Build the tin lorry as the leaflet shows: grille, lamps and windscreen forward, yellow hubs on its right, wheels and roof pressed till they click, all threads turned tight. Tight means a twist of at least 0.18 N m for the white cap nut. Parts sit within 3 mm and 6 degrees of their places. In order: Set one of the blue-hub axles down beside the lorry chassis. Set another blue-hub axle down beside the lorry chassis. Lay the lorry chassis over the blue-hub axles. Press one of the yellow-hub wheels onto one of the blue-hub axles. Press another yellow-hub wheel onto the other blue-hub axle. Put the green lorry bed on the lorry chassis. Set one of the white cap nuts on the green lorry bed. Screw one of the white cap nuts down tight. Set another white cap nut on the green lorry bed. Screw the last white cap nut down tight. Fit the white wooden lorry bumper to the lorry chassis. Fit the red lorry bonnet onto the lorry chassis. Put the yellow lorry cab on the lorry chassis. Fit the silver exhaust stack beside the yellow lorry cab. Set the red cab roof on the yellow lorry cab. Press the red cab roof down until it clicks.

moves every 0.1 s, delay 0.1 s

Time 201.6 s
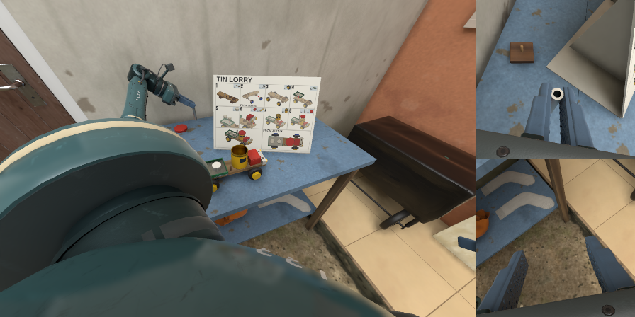C544 R625585279506576564600500491062e617539169 L452578417572564527534501406011e426571334 E550544

L502491437499514500500e472510464
L505491437499514499500e470504461
L506490437499514499500e470499459
L507490436499513499500e471493458
L510490437499513499500e476492460
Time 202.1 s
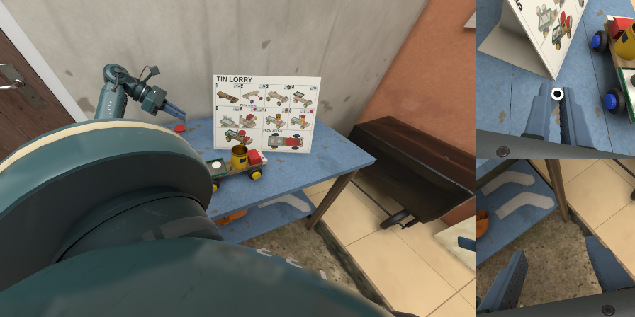C544 R625585279506576564600500491062e617538169 L452573383576565508509501400011e411576314 E550544

L514490439499514499500e486499468
L523490443499515499500e495506478
L532491447499515499500e500507487
L540492453499514499500e502505495
L546493460499514499500e503503505
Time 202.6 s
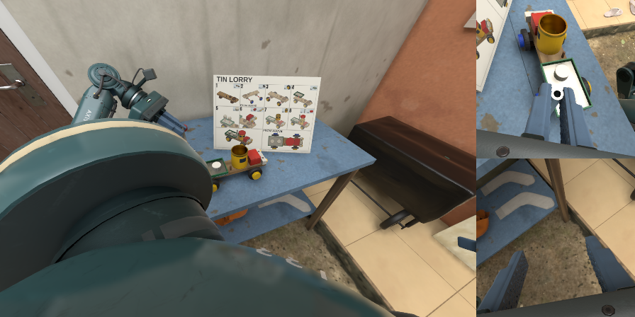C544 R625585279506577564600500491062e617539169 L462568351575565488483500401011e404576298 E550544

L548494466500513499500e503499513
L546495470500512499500e503496517
L537495477499509499500e503495516
L525496486499506499500e502495513
L513498493
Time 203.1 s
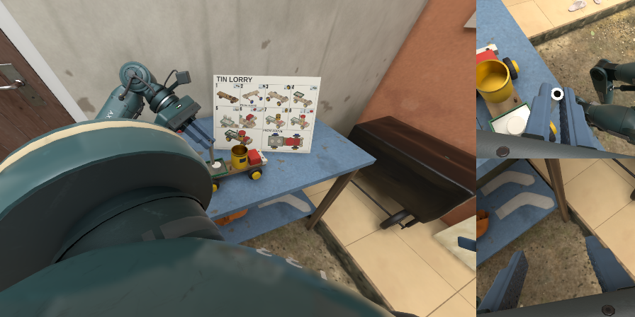C544 R625585279506576564600500491062e617539169 L486565332570565471462500408011e405574304 E550544

hold
L500500500500500499500
hold
hold
L504500508
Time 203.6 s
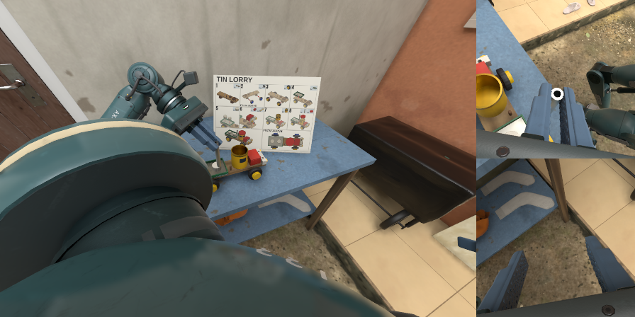C544 R625585279506576564600500491062e617539169 L489565331570564469459500409011e406574306 E550544

L509501516
L513502521
L513503524
L512502522
L509502517
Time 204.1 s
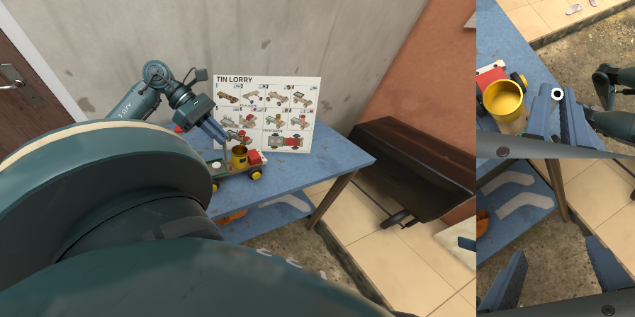C544 R625585279506576564600500491062e617539169 L494565339570564468459500409011e407570314 E550544

L505508509
L501515502
L500518500e496503491
L500519500
L500519500
